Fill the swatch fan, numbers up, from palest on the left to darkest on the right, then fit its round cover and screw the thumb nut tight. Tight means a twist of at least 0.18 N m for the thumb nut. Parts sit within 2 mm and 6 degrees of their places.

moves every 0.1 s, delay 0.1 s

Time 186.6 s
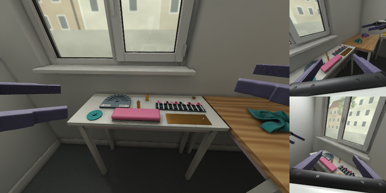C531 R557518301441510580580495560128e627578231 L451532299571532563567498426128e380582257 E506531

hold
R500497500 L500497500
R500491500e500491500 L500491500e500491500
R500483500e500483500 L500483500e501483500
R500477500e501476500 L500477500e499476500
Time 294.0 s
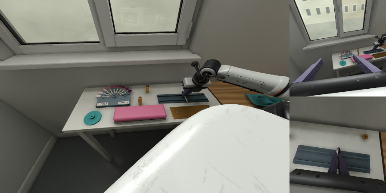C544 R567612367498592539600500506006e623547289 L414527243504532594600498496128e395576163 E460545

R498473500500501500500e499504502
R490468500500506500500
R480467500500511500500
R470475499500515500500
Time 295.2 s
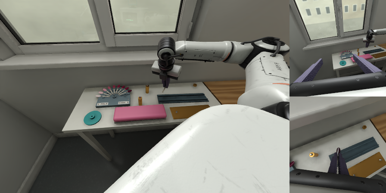C544 R530594366520592534587500451006e591531329 L414527243504533594600498496128e395576163 E460545

R456499498500519501500
R456500498500518501500
R457500497500518500500
R456500497500518500500
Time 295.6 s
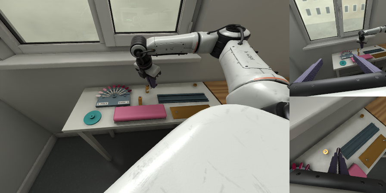C544 R511593365529592527569499428006e566526339 L414526243504533594600498496128e394575162 E460545

R456500497501518501500
R456501498501518501500
R457502498500518501500e447497494
R457506499500516501500e446497490
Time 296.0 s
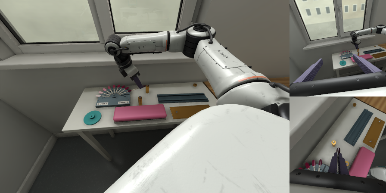C544 R492593363536592518546499411006e542526340 L414526243504533594600498496128e394575162 E460545

R459510502501514501500e450504487
R470518506501509500500
R481524509501505500500
R491525509
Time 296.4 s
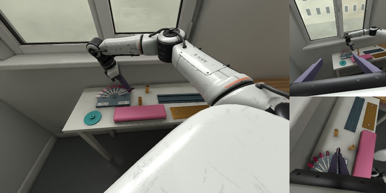C544 R475599364539592510526499404006e520528335 L414527243504533594600498496128e395576163 E460545

R497521508
R500514506
R500508503
hold
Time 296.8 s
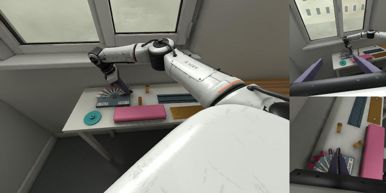C544 R472608367539592509524500403006e515534333 L414527243504533594600498496128e395576163 E460545

R500501501
hold
hold
hold
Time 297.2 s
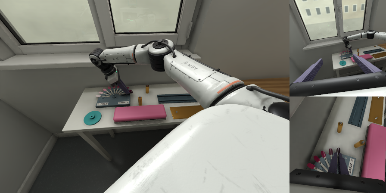C544 R472609367539592510525500403006e515534333 L414527243504532594600498496128e395576163 E460545

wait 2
R500503500500499500500
R500506500
R500507500
R500506500
R500504500
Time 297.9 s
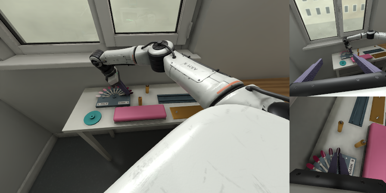C544 R472611367539592510526500403006e515535333 L414527243504532594600498496128e395576163 E460545

R500503500500500500514
hold
hold
hold
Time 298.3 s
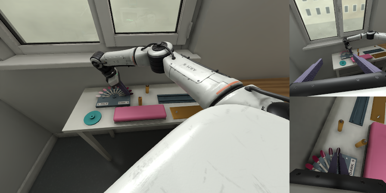C544 R472612367539592510526500403006e515536333 L414527243504532594600498496128e395576163 E460545

hold
hold
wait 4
R500496499
R500491498500500500526
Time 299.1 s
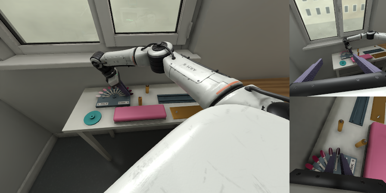C544 R472612367539592510526500403020e515536333 L414527243504532594600498496128e395576163 E460545

R501483497500498500500
R501477495500496500500
R500476494500491500500
R498479494500485500500
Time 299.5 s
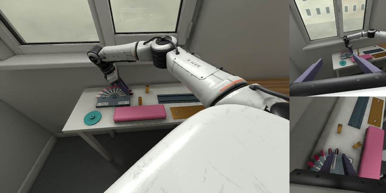C544 R472604365538592512530500405046e517532334 L414527243504532594600498496128e395576163 E460545

R496484494500483500500
R494488493500483500500
R493491492500482500500
R491493492501482500500
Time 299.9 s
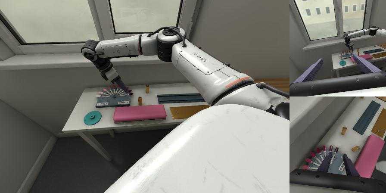C544 R470597362533592522554501416046e521526335 L414527243504532594600498496128e395576163 E460545

R489494491501482500500
R489495491500482499500
R489497491500482499500
R488498491500482500500
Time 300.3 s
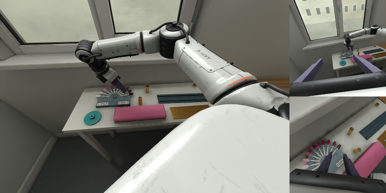C544 R466595359526591531575501434046e523523335 L414527243504532594600498496128e395576163 E460545

R488498491500483500500
R488498490500483500500
R487499490500482501500
R487500491500482500500
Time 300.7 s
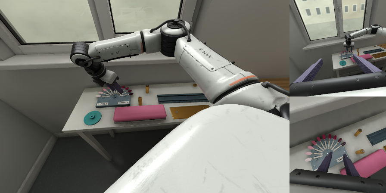C544 R460594354517591538590501457046e523522335 L414527243504532594600498496128e395576163 E460545

R487500490500482500500
R486500490501482500500
R487500490501482500500
R487500490500482500500
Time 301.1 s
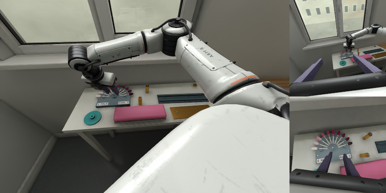C544 R455594350506591542599501484046e524521335 L414527243504532594600498496128e395576163 E460545

R487500490500483500500
R487500490500483500500
R487500489500482500500e503496500
R487500489500482501500
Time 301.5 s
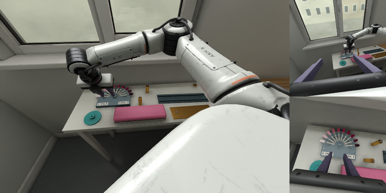C544 R449594345495591542599501511046e524521335 L414527243504532594600498496128e395576163 E460545

R487500489500482501500
R487500489500482500500
R487500489501482500500
R487500488501482500500
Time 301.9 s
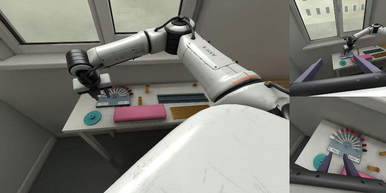C544 R443593340483590539593501538046e526520335 L414526243504532594600498496128e395576163 E460545

R488500488500482500500
R487500489500482500500
R487501489500482500500
R487501488500482500500
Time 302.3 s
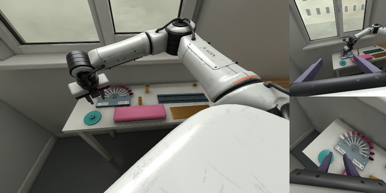C544 R437594335473590534578500562046e526521336 L414526243504532594600498496128e395576163 E460545

R488501488500483500500
R488502487500483500500
R487504487500482500500
R487506487501483501500e498503500
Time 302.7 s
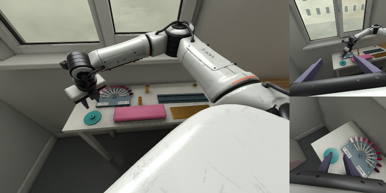C544 R432594330465590526559500581046e526523336 L414527243504532594600498496128e395576163 E460545

R486512486500486501500
R487518487500490500500
R492521492
R497519497
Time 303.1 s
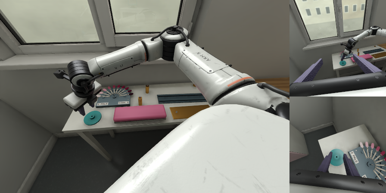C544 R426601324460590519543500590046e523526336 L414527243504533594600498496128e395576163 E460545

R500514500
R500508500
R500504500
hold
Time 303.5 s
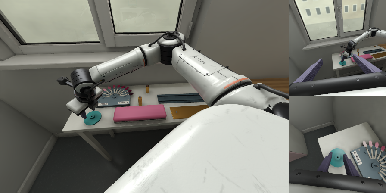C544 R426606324460590519543500590046e522529335 L414527243504533594600498496128e395576163 E460545

hold
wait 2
R500507502
R500515503
R500517502
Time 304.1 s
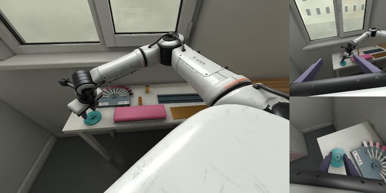C544 R426608324460590519543500590046e522530336 L414527243504532594600498496128e395576163 E460545

R500514500
R499510499
R500506500
R500503500
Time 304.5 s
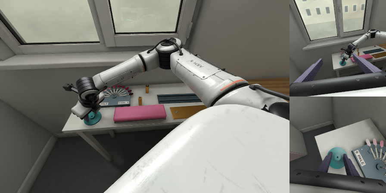C544 R426614324460590519543500590046e521534336 L414527243504532594600498496128e395576163 E460545

hold
hold
R500500500500499500460
R500500500500499500460
R500500500500500500460
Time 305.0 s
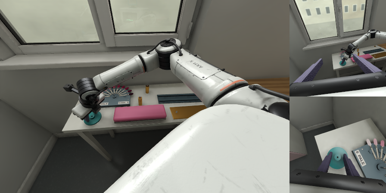C544 R426614325460590519542500591046e521534336 L414527243504532594600498496128e395576163 E460545

R500500500500500500461
hold
hold
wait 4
R500496500
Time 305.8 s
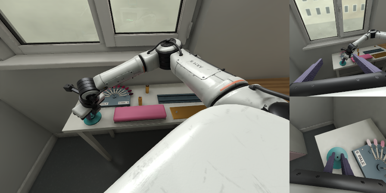C544 R426614325460590519542500591024e521534336 L414527243504532594600498496128e395576163 E460545

R500490500
R500481500500501500500e500486499
R501473501500502500500
R503463505500504500500
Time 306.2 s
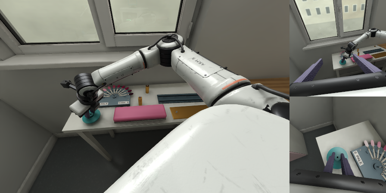C544 R426608325460590519543500590024e522531336 L414527243504532594600498496128e395576163 E460545

R507459512500507500500
R515466526500510499500
R522477537500510499500
R526489544500510500500
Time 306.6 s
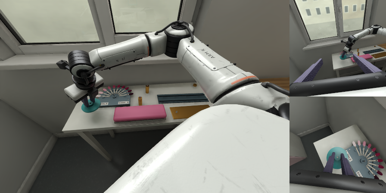C544 R431593333463590524553500585024e526523336 L414527243504532595600498496128e395576163 E460545

R528497547500511500500
R527501545500510500500e525501505
R525503541500509500500e523502504
R521508535500507500500e517504503
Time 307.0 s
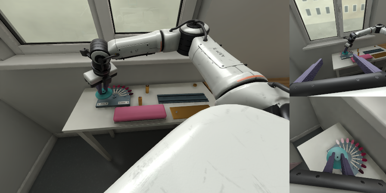C544 R442591353467590528565500576024e538523339 L414527243504532595600498496128e395576163 E460545

R516513528
R510517516501501500500
R504518506501501500500
R501514502
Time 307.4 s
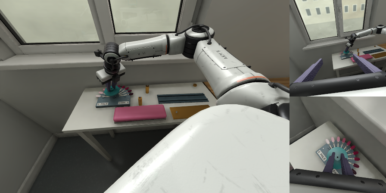C544 R448598363468590530569500572024e544526340 L414527243504532594600498496128e395576163 E460545

R500509500
R499504500
hold
hold
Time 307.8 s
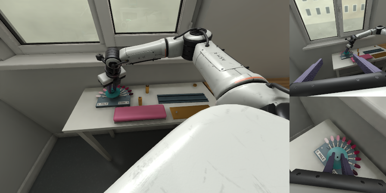C544 R448601363468590531569500572024e544528340 L414527243504532594600498496128e395576163 E460545

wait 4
R501503500
R501506499501500501500
R500508499
R500508500
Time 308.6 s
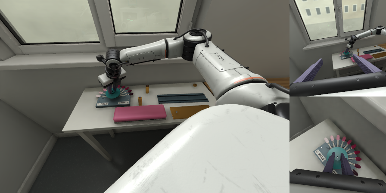C544 R448602363468589531569500572024e544529341 L414527243504532594600498496128e395576163 E460545

R500510500
R500512500
R500511500
R500509500
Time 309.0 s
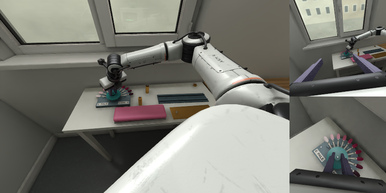C544 R448607363468589532569500572024e544531341 L414527243504532594600498496128e395576163 E460545

R501511500
R501513500
hold
hold
R500507500
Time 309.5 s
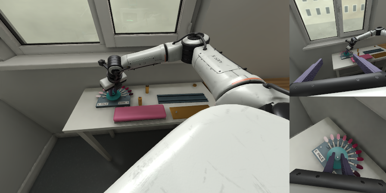C544 R448607363467589533570500572023e544531341 L414527243504532595600498496128e395577163 E460545

R500501500500500500500
R500500500
hold
hold
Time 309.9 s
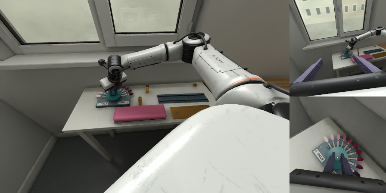C544 R448606363467589533570500572023e544531341 L414527243504532594600498496128e395576163 E460545

hold
hold
R500502500
R500503500
R500505500
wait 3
R501505500
hold
R500505499
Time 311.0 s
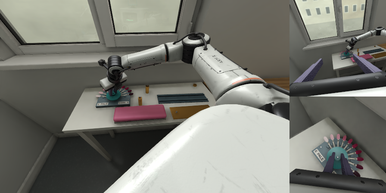C544 R448607363467588533569500572023e544531341 L414527243504532595600498496128e395576163 E460545

R499505499
R499505500
hold
R499505501
R500504501
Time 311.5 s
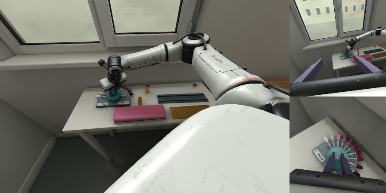C544 R448607363467589533570499572023e544531341 L414527243504532595600498496128e395576163 E460545

hold
R500504502
R501504501
R502505501
R502505500
R502505499
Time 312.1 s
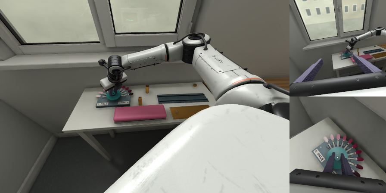C544 R448606363466588533569500572023e545531341 L414527243504532595600498496128e395576163 E460545

hold
R502505498
R500502499
R500502499
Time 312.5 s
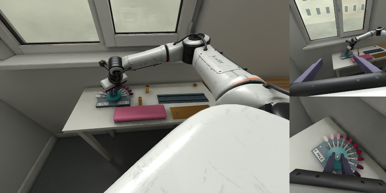C544 R449608363467588533570500572023e545532341 L414527243504533594600498496128e395576163 E460545

R500503499500500500500
R500504499
R500504500
R500505500
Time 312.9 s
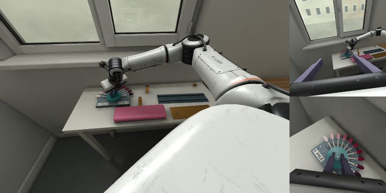C544 R449609363467588533570499572023e544532341 L414527243504533594600498496128e395576163 E460545

R500505500
R500505500500500501500
R500506500
R500507500500500500500
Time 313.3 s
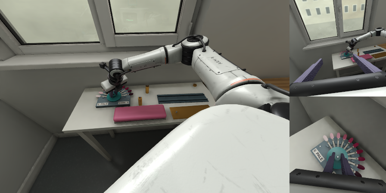C544 R448610363466588533570500572023e544533341 L414527243504532595600498496128e395576163 E460545

hold
R501506500
R501506500499500499500
hold
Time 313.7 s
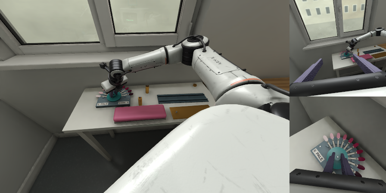C544 R448610363466588534569500572023e545533341 L414527243504532595600498496128e395576163 E460545

R500501500500500500500
hold
hold
hold
